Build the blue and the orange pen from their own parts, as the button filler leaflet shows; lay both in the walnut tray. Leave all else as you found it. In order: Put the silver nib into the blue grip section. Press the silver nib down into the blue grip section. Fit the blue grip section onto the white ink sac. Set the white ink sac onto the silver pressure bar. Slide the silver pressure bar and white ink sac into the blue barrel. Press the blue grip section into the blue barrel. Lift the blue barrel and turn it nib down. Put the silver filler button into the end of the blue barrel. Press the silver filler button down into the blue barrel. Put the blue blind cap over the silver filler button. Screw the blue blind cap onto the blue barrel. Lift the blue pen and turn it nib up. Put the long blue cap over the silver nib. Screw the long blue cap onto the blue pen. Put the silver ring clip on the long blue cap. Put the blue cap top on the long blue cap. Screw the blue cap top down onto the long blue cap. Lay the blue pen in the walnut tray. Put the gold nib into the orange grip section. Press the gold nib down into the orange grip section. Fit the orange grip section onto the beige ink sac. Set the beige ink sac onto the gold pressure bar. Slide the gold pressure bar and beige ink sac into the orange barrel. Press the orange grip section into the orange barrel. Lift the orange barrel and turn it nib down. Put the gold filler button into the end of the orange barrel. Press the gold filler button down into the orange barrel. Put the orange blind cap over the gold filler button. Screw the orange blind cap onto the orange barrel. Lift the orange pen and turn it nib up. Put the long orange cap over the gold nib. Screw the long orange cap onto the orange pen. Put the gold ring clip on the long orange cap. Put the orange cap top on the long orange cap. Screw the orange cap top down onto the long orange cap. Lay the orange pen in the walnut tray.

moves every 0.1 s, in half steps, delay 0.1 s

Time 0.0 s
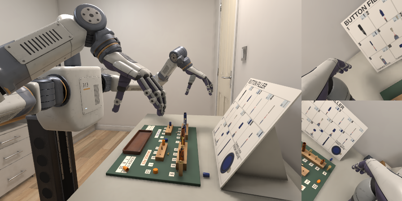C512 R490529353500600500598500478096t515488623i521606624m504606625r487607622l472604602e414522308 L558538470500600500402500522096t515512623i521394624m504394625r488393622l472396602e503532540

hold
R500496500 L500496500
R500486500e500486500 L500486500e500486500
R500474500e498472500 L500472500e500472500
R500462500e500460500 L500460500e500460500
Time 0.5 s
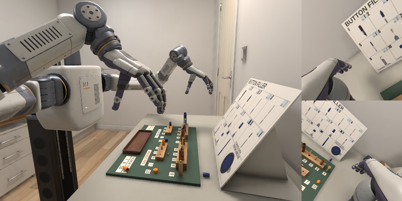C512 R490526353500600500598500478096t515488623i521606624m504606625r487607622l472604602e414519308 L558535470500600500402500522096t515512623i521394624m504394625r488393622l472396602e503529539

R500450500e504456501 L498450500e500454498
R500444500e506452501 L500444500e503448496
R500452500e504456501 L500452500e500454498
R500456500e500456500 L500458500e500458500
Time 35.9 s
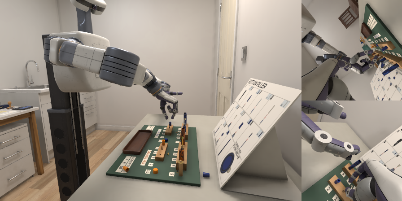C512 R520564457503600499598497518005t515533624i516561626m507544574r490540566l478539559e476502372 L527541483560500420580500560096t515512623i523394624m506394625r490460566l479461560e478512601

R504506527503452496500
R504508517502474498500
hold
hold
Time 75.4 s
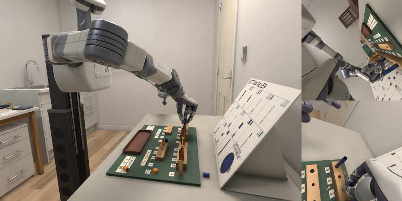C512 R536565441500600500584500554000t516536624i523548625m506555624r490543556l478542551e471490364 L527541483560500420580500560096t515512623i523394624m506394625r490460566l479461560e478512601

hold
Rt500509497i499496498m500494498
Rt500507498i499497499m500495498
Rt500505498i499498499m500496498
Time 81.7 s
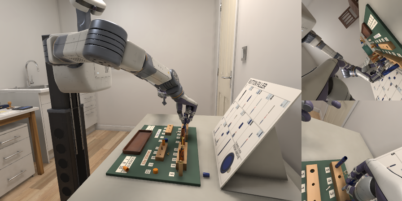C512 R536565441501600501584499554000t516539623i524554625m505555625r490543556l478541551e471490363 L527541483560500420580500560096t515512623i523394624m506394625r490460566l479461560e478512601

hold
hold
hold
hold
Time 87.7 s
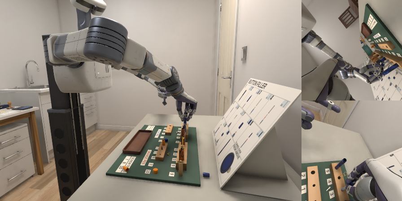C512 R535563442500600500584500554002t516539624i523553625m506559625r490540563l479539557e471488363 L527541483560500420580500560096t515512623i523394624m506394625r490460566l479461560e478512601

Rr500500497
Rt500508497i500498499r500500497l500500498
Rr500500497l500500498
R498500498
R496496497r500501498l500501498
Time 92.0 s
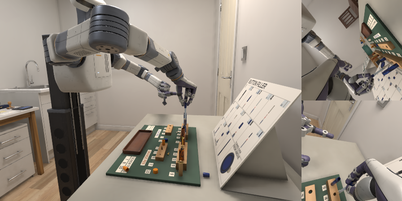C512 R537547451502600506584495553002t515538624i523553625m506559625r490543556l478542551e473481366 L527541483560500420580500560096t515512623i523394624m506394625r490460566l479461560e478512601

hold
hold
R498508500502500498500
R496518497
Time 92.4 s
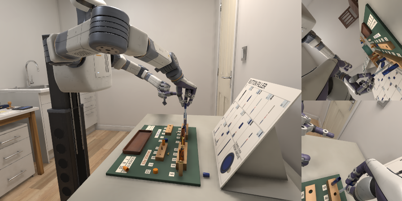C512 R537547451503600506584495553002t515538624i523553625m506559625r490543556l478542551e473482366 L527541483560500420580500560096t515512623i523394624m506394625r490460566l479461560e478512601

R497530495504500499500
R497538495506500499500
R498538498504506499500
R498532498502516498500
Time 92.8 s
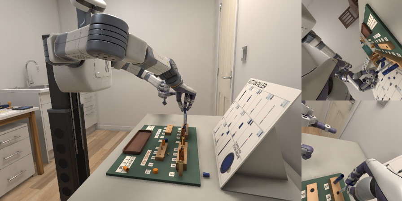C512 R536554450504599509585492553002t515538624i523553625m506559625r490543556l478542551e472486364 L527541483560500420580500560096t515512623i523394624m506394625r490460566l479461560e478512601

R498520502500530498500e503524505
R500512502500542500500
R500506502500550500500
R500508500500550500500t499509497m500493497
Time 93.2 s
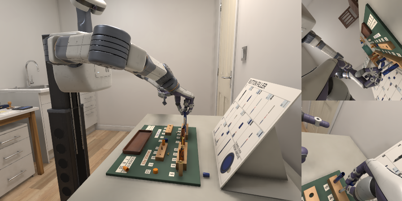C512 R536558450507599509595491531002t515538624i523552625m506559625r490543556l478542551e472492365 L527541483560500420580500560096t515512623i523394624m506394625r490460566l479461560e478512601

R500506500500542500500t500510496i500499499m500492496
R500504500500530500500t500512496i500498499m500491496
hold
R500502500498504500500
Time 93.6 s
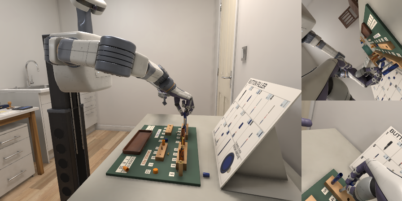C512 R536559450509599507599491504001t515539624i524552625m506559625r490543556l478542551e475497370 L527541483560500420580500560096t515512623i523394624m506394625r490460566l479461560e478512601

hold
R502500500500500500500m500490496
hold
R500500500t499510497m500492497
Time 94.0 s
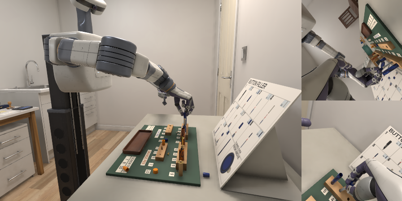C512 R536559450509599507599491504002t515539624i524552625m506559625r490543556l478542551e475497370 L527541483560500420580500560096t515512623i523394624m506394625r490460566l479461560e478512601

Rt500504499i500499500m499497499
Rt500499500i500501500m499501500
Rt500497500i500503500m499503500
Rt500495500i500505500m500505500
Rt500491500i500513500m500509500r500500503l500499501
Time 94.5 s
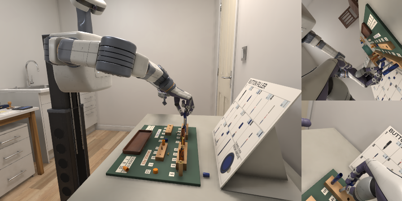C512 R536559450509599507599491504005t515537624i524553625m506560625r490543556l478542551e475497370 L527541483560500420580500560096t515512623i523394624m506394625r490460566l479461560e478512601

Ri500511500m500505500r500500504l501498505
Rm500501500r500499503l500498504
Ri500502501r500498506l501498506
hold
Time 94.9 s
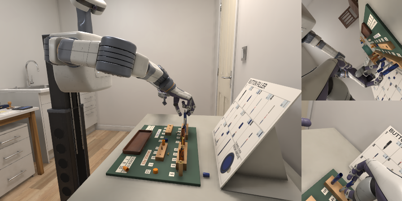C512 R536559450509599507599491504022t515529624i524565625m506567625r490543560l478540555e475497370 L527541483560500420580500560096t515512623i523394624m506394625r490460566l479461560e478512601

Rr500500503l501500504
Rr500500502l500500502
R500502500
R502508500497504506500
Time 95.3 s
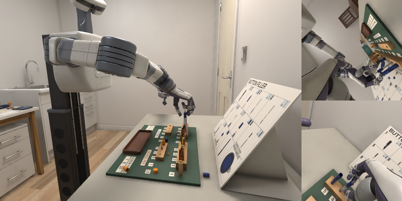C512 R536559450509599507599491504022t515528624i524565626m506566625r490541565l479539559e475498370 L527541483560500420580500560096t515512623i523394624m506394625r490460566l479461560e478512601

R506514501492506511500r500499501
R508516501490506513500e521490525
R508514501492506511500e519492525
R504508501495504505500e512494516
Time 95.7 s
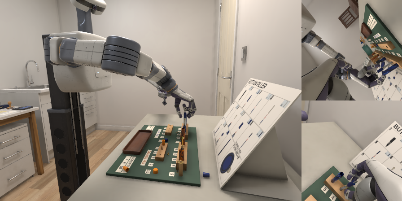C512 R537561450502600502600498500022t515528624i524565626m506566625r490540566l478539560e478497373 L527541483560500420580500560096t515512623i523394624m506394625r490460566l479461560e478512601

R500504500498502502500e505498507
hold
hold
R500498500500490500500
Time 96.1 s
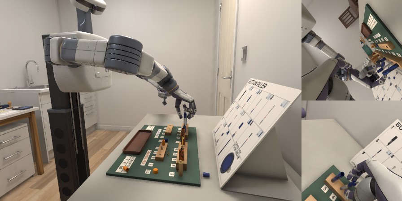C512 R537562450500600500600500499022t515528624i524565626m506566625r490540566l478539560e480496375 L527541483560500420580500560096t515512623i523394624m506394625r490460566l479461560e478512601

R500494500500476500500
R500492498500462500500
R500490498500454500500
R500488500500450500500
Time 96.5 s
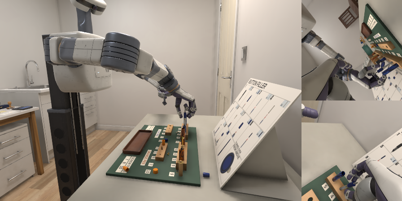C512 R538561450500600500598500519022t515528624i524565626m506566625r490540566l478539560e478495372 L527541483560500420580500560096t515512623i523394624m506394625r490460566l479461560e478512601

R500488500500450500500e488472482
R500490500502458500500
R500494500502470500500
R500496500500484500500
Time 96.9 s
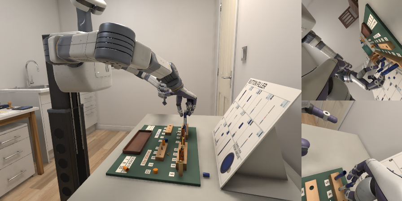C512 R538559450500600500586500551022t515528624i524565626m506566625r490540566l478539560e475489368 L527541483560500420580500560096t515512623i523394624m506394625r490460566l479461560e478512601

R500500500500494500500
hold
hold
Rt500505500i500494500m500495500
hold
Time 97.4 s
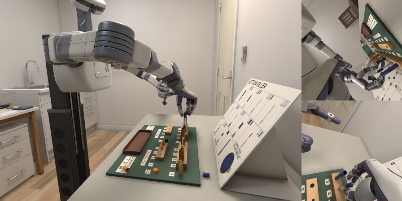C512 R538559450500600500584500554022t515528624i524565626m506566625r490540566l478539560e475489368 L527541483560500420580500560096t515512623i523394624m506394625r490460566l479461560e478512601

Ri500493500m500495500
Rt500504500i500493499m500495500
Rt500504500i500493499m500495500
Rt500504500i500494500m500495500
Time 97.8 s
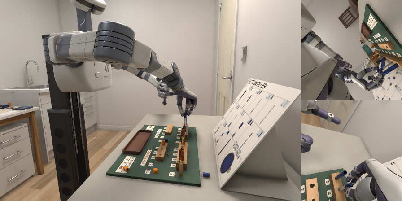C512 R538559450500600500585500553010t515533624i524557626m506560625r490540566l478539560e475489368 L527541483560500420580500560096t515512623i523394624m506394625r490460566l479461560e478512601

Rm500495500
Rt500499500i499501500m500495500
Rt500505499i499497499m500499499
Rt501511497i499496498m500498498r500500498l501501498
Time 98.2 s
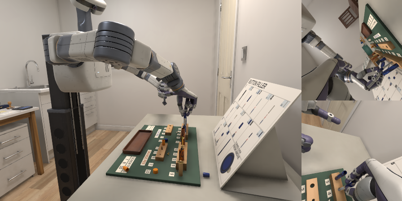C512 R538559450500600500585500553005t515534625i524553626m506555626r490540566l478539560e475489368 L527541483560500420580500560096t515512623i523394624m506394625r490460566l479461560e478512601

Ri499495498r500500497
Ri499494498m500496498l501500497
Rr500500497l500500497
Rm500495497r500500497
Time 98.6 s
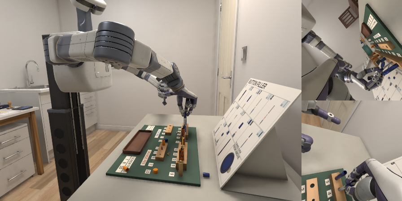C512 R538559450500600500585500553003t515536625i524553626m506556626r490540563l479540557e475489368 L527541483560500420580500560096t515512623i523394624m506394625r490460566l479461560e478512601

Rm500495498r500500497l500500498
Rt501510497r500500497l501501498
Rl501501498
R500498500500506500500r500501497l500501498
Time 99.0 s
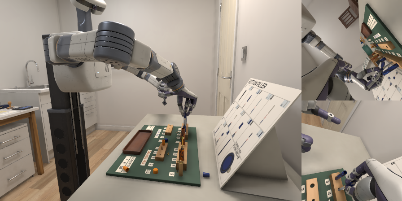C512 R538559450500600500585500553003t515536625i525552626m506555625r490540560l479540554e475489368 L527541483560500420580500560096t515512623i523394624m506394625r490460566l479461560e478512601

R500498500502514500500t501511497l500500498
R500500500502528500500m500494497l500501498
R500502498500542500500i498494498r499501499
R500502500500550500500t501511496l500501499
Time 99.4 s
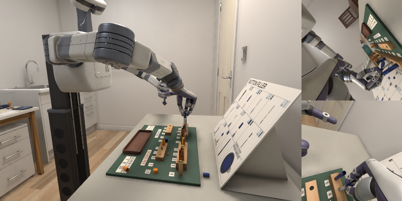C512 R538559450500600501592500540003t515537625i525552626m507555626r491541557l479541551e475492369 L527541483560500420580500560096t515512623i523394624m506394625r490460566l479461560e478512601

R500502500500550500500m499494497r499501499e515512520
R500502500500542500500t501512496r500501499
R500502500498530500500r500502499
R500502500498516500500
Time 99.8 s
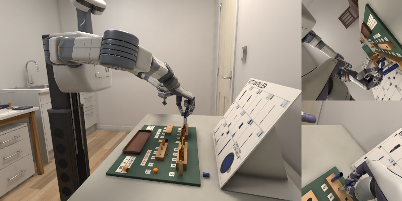C512 R538559450500600501599499512002t515537624i524552626m506555625r490542556l478542551e478493372 L527541483560500420580500560096t515512623i523394624m506394625r490460566l479461560e478512601

R500502500500506500500
hold
hold
hold
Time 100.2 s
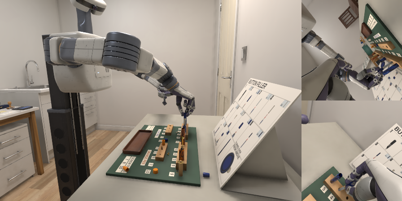C512 R538559450501600501600499504002t515537624i524552626m506555625r490543556l478542551e479494373 L527541483560500420580500560096t515512623i523394624m506394625r490460566l479461560e478512601

hold
R500502500
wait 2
Rt501506498i499497499m500497499
Rt499500500i500499500m500499500
Rt500498500i500502500m500502500
Rt500496500i500504500m500504500
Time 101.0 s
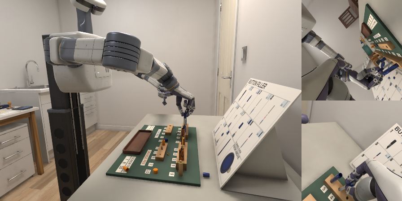C512 R538559450501600501600499504004t515536625i525553626m506555626r490543556l478542551e479494373 L527541483560500420580500560096t515512623i523394624m506394625r490460566l479461560e478512601

Rt500491499i501516500m500511499r500499502l500499501
Ri499515499m500511500r500496504l501497503
Rt500496500i499509499m500506500r500499505l501498505
Ri499501499m500501500r500499503
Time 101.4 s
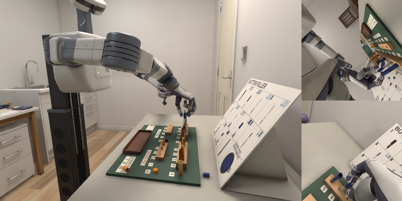C512 R538559450501600501600499504025t515527624i524567625m506566625r490541559l479540553e479494373 L527541483560500420580500560096t515512623i523394624m506394625r490460566l479461560e478512601

Ri500498500r500501504l500500502
Rt500501500m500499500r500501503l500500502
Rr500501503
Rr500500502l500500502
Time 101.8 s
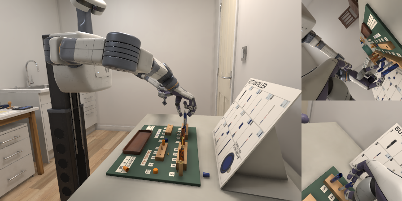C512 R538559450501600501600499504023t515528624i524566625m506566625r490542563l479539557e479494373 L527541483560500420580500560096t515512623i523394624m506394625r490460566l479461560e478512601

R500504500l500500502
R500508500500504500500r500499501
R500514500498506502500r500499501l501500502
R500516500498508502500
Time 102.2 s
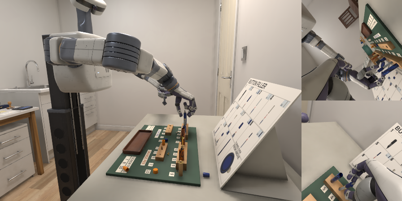C512 R538560450501600501600499503023t515528624i524565625m506566625r490541565l478539559e479495374 L527541483560500420580500560096t515512623i523394624m506394625r490460566l479461560e478512601

R500512500r500499501
hold
hold
hold
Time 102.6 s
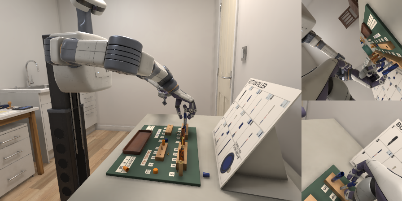C512 R537562450500600500600500500023t515528624i524565625m506566625r490540566l479539560e479496375 L527541483560500420580500560096t515512623i523394624m506394625r490460566l479461560e478512601

hold
hold
hold
R500498502
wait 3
R502506500
R502512500498502500500
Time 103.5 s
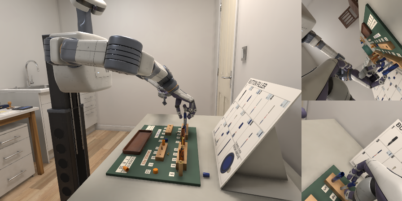C512 R537562450500600500600500500023t515528624i524565625m506566625r490540566l479539560e479496375 L527541483560500420580500560096t515512623i523394624m506394625r490460566l479461560e478512601

R500514500
R500510500500500500500
R500506500
hold
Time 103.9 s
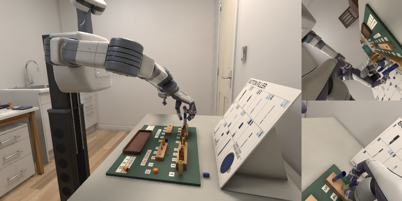C512 R538564450500600499600500499023t515528624i524565625m506566625r490540566l479539560e480498376 L527541483560500420580500560096t515512623i523394624m506394625r490460566l479461560e478512601

hold
hold
Rt500505500i500496500m500495500
hold
Ri500495500m500495500
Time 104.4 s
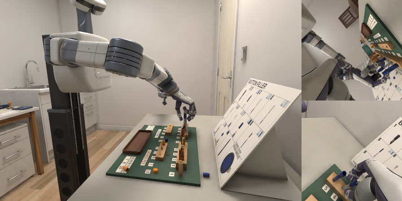C512 R538565450500600500600500499018t515530624i524564625m506563625r490540566l479539560e480498376 L527541483560500420580500560096t515512623i523394624m506394625r490460566l479461560e478512601

Rt500504500i500495500m500495500
Rt500504500i500495500m500495500
Rt500504500i500495500m500495500
Rt500504500i500495500m500495500
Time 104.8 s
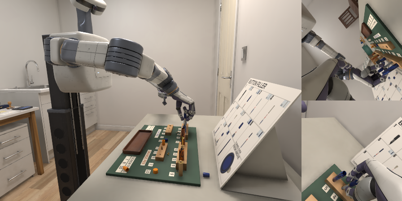C512 R538565450500600500600500499007t515535624i524558625m506557625r490540566l479539560e480498376 L527541483560500420580500560096t515512623i523394624m506394625r490460566l479461560e478512601

Rt500505500i500495500m500495500
Rt500501500i500497500m500499500
Rt500505498i499499499m500498498r500500499l500500499
Rt500508497i499499499m500496497r500500497l500500497
